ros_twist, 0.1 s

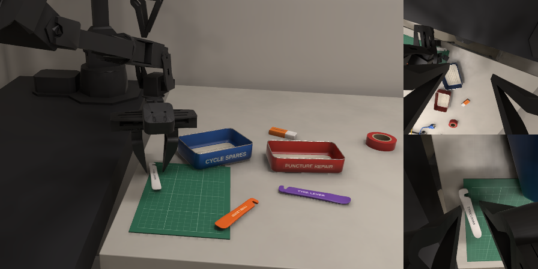R 256 4 15, 2 -9 -100, 98 20 0, 29. L 228 149 240, -4 -4 -100, -3 100 -4, 66. Camera 333 -672 387, 1 91 -41, 100 1 4

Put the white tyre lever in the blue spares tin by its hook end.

right_twist: {linear: {x: 0.005, y: 0.002, z: -0.001}, angular: {x: 0.01, y: -0.02, z: 0.00}}
right_gripper: {position: 0.023}
left_twist: {linear: {x: 0.000, y: 0.000, z: 0.000}, angular: {x: 0.00, y: 0.00, z: 0.00}}
left_gripper: {position: 0.066}
